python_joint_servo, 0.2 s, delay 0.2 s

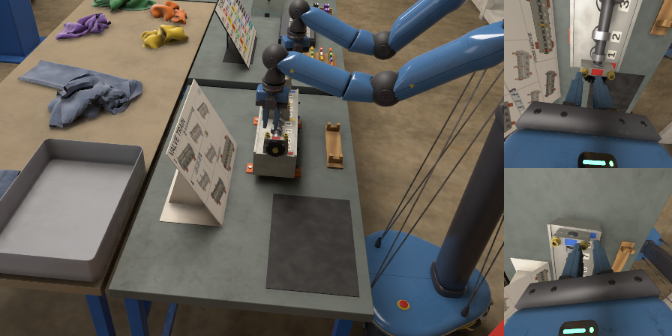R joints 10 31 80 0 -110 -119, 605 -314 214, 2 -1 -100, -95 -31 -2, 22. L joints -12 44 59 0 -103 98, 665 92 226, 0 0 -100, -100 8 0, 22. Torso joints 805. Base. Camera 644 1344 1057, 4 -78 -63, -100 -9 4
right.servo_j([0.183, 0.545, 1.401, -0.003, -1.922, -2.069])
right.gripper.move(0.022)
left.servo_j([-0.209, 0.774, 1.026, -0.002, -1.803, 1.703])
left.gripper.move(0.022)
torso.move(0.805)
base.move(0.000, 0.000, 0.000)

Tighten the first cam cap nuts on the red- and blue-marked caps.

right.servo_j([0.174, 0.564, 1.344, 0.006, -1.905, -2.663])
left.servo_j([-0.206, 0.794, 0.952, -0.001, -1.744, 2.405])
